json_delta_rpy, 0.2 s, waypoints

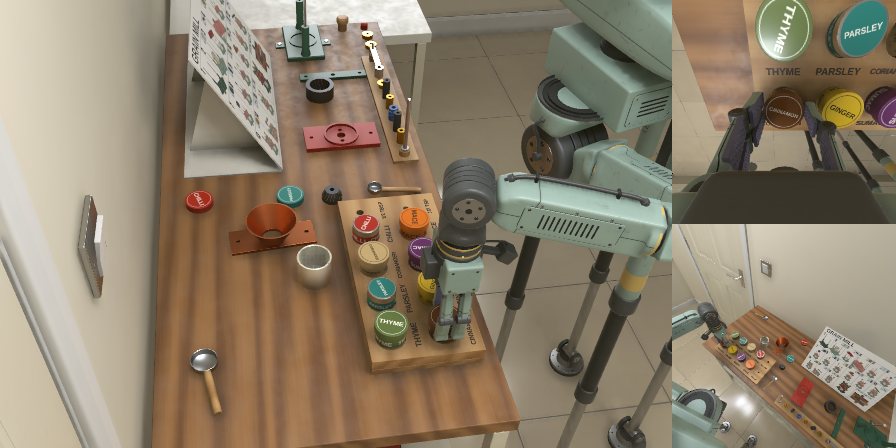R 556 193 927, 1 -1 -100, -26 -96 1, 50. Base. Camera 999 794 1817, -29 -66 -70, -92 39 1

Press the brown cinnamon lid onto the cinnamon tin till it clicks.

{"arm": {"position": {"x": 0.0, "y": 0.0, "z": -10.7}, "rotation": {"roll": 0.1, "pitch": 0.6, "yaw": 0.0}, "grip": 0.34}}
